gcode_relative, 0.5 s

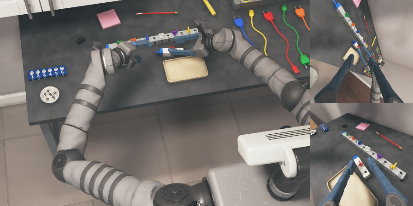R 778 42 56, 47 63 -62, 80 -60 0, 42. L 682 194 210, 48 -58 -65, 37 -54 76, 50. Camera -281 392 1720, 44 -12 -89, -22 -98 2

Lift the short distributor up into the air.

T1 G91 G1 X-0.1 Y0.2 Z-19.9
